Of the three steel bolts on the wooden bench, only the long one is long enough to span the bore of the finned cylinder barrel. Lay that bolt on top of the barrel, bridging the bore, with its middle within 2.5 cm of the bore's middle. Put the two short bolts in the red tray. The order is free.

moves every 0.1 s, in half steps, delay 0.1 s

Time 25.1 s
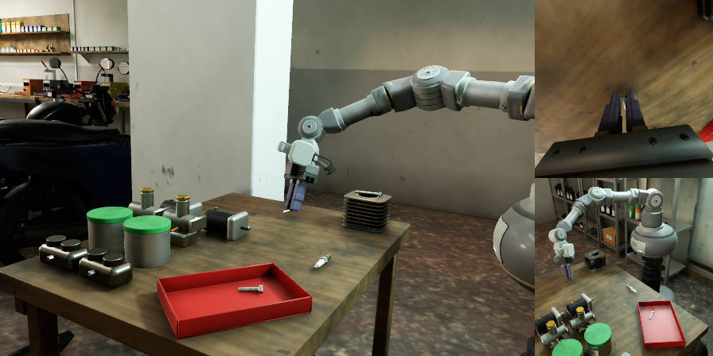C511 R519583551479594471553486416013e607496551

R497462486
hold
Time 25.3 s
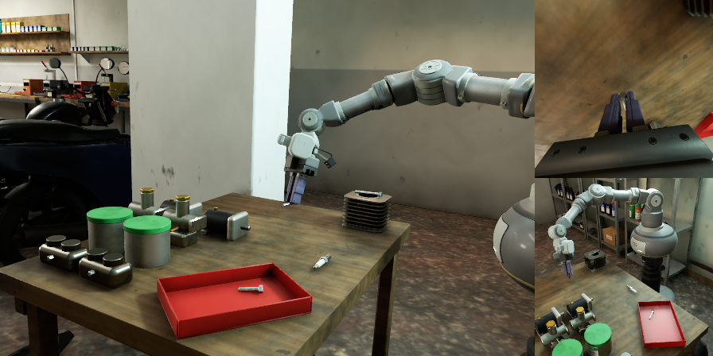C511 R519578550479594471553486416013e608492550

hold
hold
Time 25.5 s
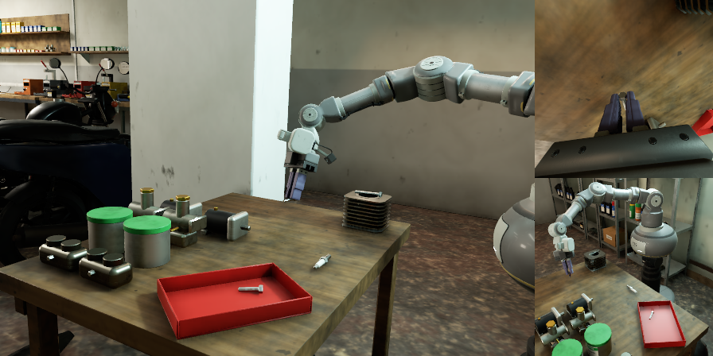C511 R518575549479594471553486416013e608490550

hold
R495490485501502503500
R490482466503506503500
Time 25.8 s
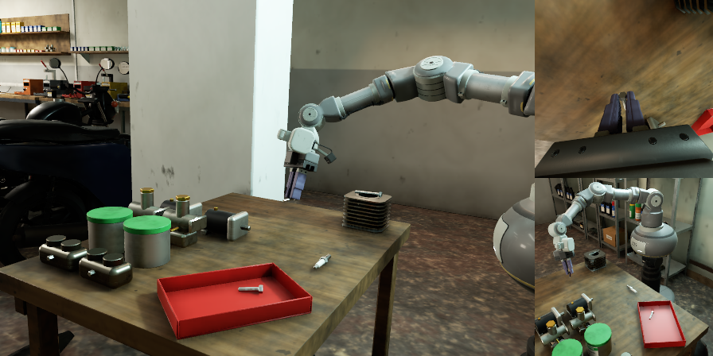C511 R518575549479593471553486416013e608490550

R482478439506510507500
R478480416508514507500e494446478
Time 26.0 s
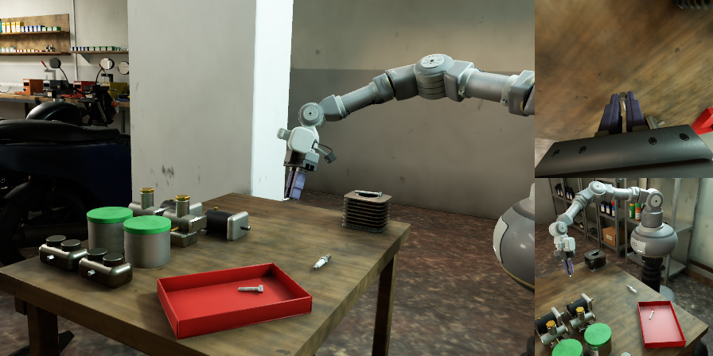C511 R518574547478593472552487415013e608488550

R473484396508514507500
R470486382508514507500
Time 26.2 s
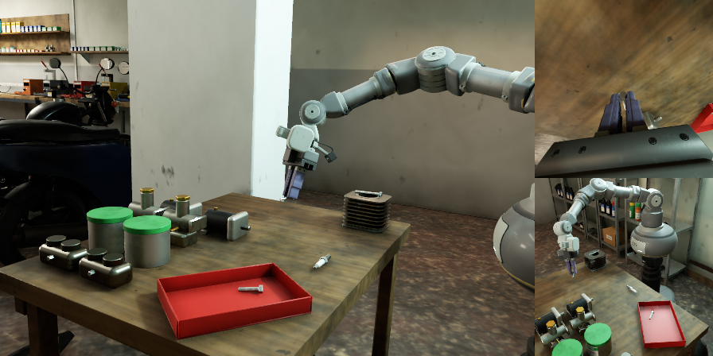C511 R516572540475594475548490413013e607483548

R470488373506514507500
R470490371506516507500
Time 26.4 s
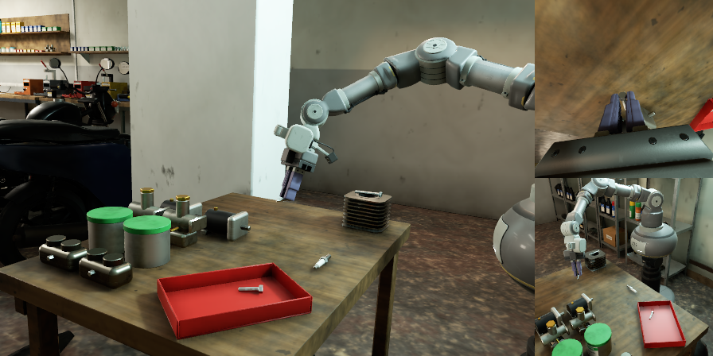C511 R513571530472594479545493411013e605478544

R470492373507518505500
R470492373507518503500
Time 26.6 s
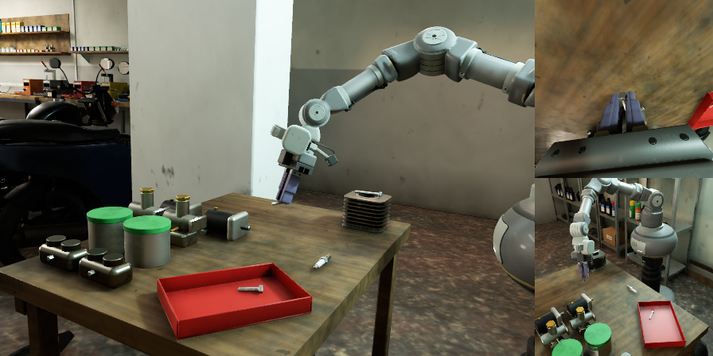C511 R510571518469593482540496409013e601473537

R469494371506518502500
R469494371506518502500e451472392
